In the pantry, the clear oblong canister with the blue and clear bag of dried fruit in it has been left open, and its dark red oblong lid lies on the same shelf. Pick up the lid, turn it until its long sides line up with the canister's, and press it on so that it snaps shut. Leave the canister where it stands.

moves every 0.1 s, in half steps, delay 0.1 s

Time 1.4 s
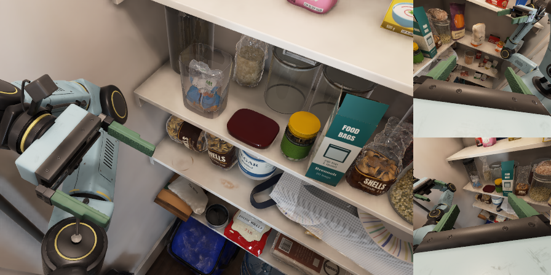C553 R537581256492528596600506507110e544640206 L474593303588529463462497407110e439631373

hold
L517506507506500502500
L544516518515500506500
L570530529525502513500
L585538540531502515500
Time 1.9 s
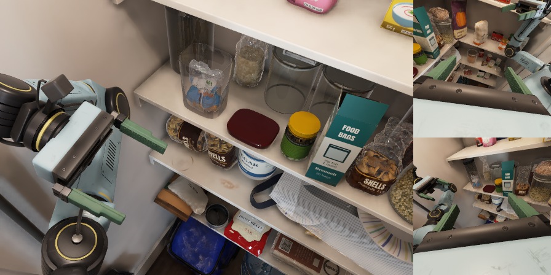C553 R537581256492528596600506506110e544640206 L482596307586537466462504408110e443633373

L587544547535500516500
L584548551537500514492
L579554558537502514500
L576558563537502514485e501524498
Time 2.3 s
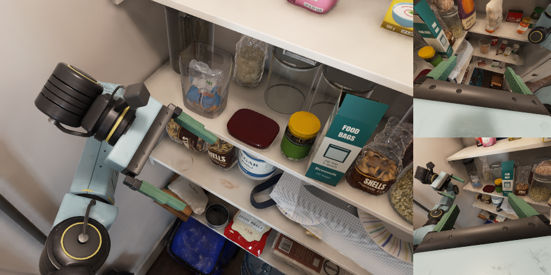C553 R537581256492528596600505506110e544640206 L501607318580555477459524412102e448637373

L572562568537502514500e478518499
L561562572537502514493e474518501
L552564575535504513500e481524499
L545568580538504513492e482526497
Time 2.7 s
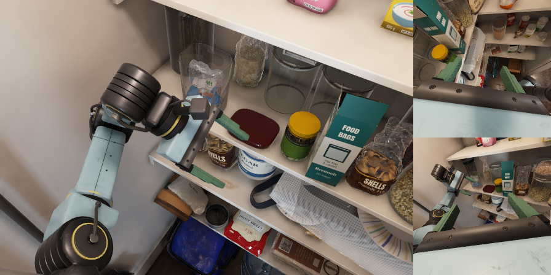C553 R537581256492528596600506506110e544640206 L513619331574567490453539421087e445641373

L540570584538504513500e485534497
L532568588538506513493e481534496
L523568591538506513500e483542493
L514568592538506513500e480542490
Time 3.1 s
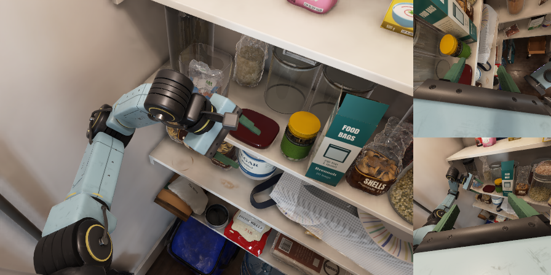C553 R537581256492528596600506507110e544640206 L522636352566575508444555438072e441650371

L506568594538506513500e474540488
L499568596538506513500e473544485
L495560588533504512500e482544484
L494546572529502511500e484532488
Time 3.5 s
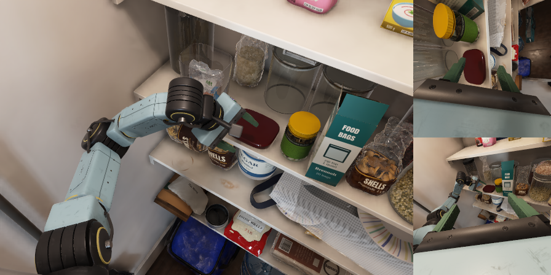C553 R537581256492528596600506507110e544640206 L522651371559577524435563457072e436660368

L496530549520502507500
L498514523
L498504509
hold
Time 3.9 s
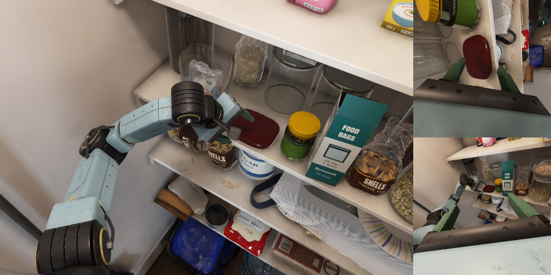C553 R537581256492528596600506507110e544640206 L521655378557576530433564463072e434663367

hold
L500504500501500498500
L504530505506500492500
L506556509510500483500
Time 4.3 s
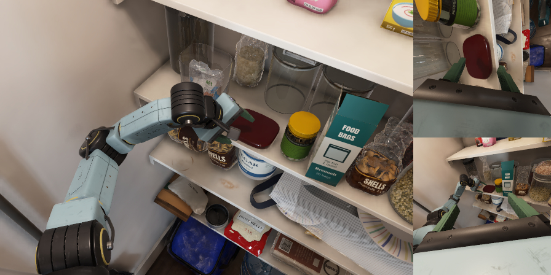C553 R537581256492528596600506507110e544640206 L522656378558575531434566464072e434663367

L506570512511500478500
L505568514511500478500
L503552510509500484500
L502532504506500492500
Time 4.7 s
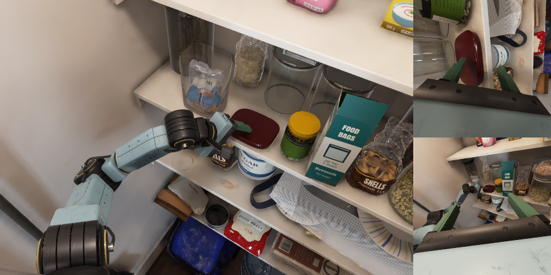C553 R537581256492528596600506507110e544640206 L523672381569563537445578470072e427684353

L501516498505500494500
L499510494505500489500
L495510486509500482500
L493510480512500474500
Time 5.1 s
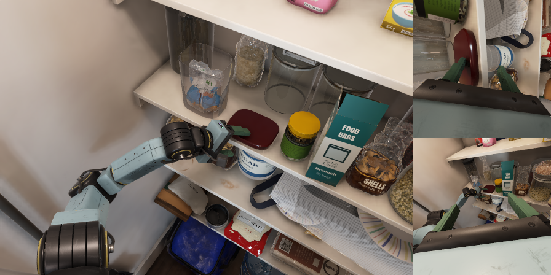C553 R537581256492528596600506507110e544640206 L523673380575553540454585475073e423690346

L492510477513500472500
L494506481515500473500
L498492489513500475500
L502476494513500475500
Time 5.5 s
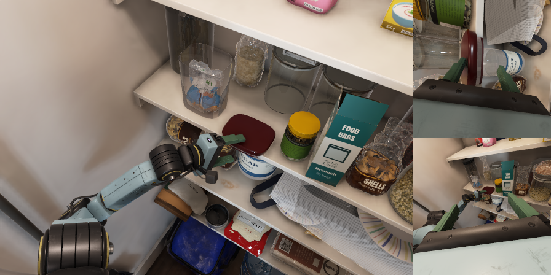C553 R537581256492528596600506507110e544640206 L521674376583533545470594484072e418698334

L499468484516500472500
L492472470515500469478
L497480473514500471500e502530427
L504488488512500477500e518528439
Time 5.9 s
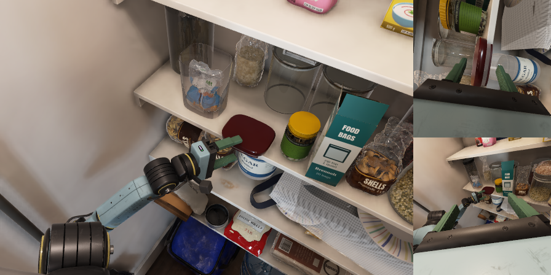C553 R537581256492528596600506507110e544640206 L521668372588510547491600495060e416703322

L506496499508500486500e516516465
hold
hold
L500498500500500500478
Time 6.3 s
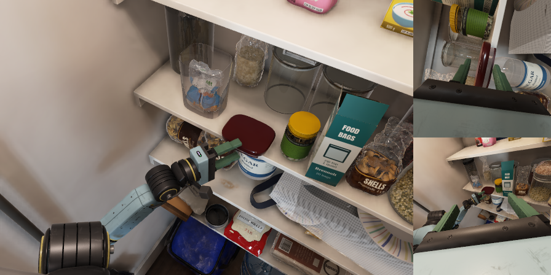C553 R537581256492528596600506507110e544640206 L522667371588500547500600500050e418707313

hold
hold
hold
hold
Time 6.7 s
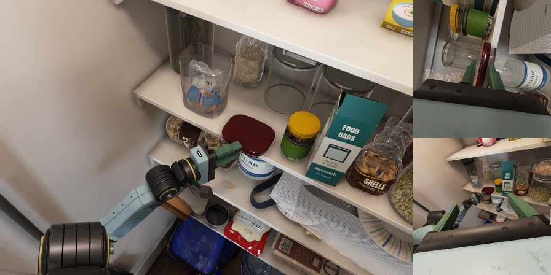C553 R537581256492528596600506507110e544640206 L522667371588500547500600500028e418707313

hold
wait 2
L506504509
L511506515e515504503
L509504512e520508497
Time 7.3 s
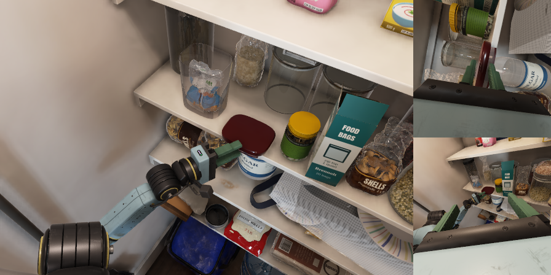C553 R537581256492528596600506506110e544640206 L523668373588500547500600500028e420707314

Le514508491
hold
L497500498
hold
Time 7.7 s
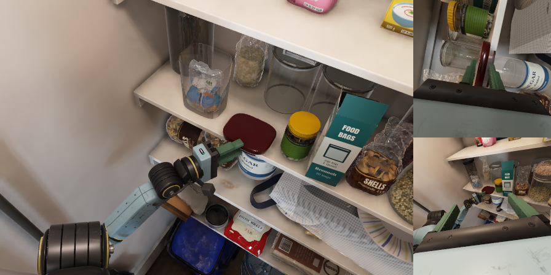C553 R537581256492528596600506507110e544640206 L523668373588500547500600500028e422708313

L498502499500500500485
hold
L500500500
hold
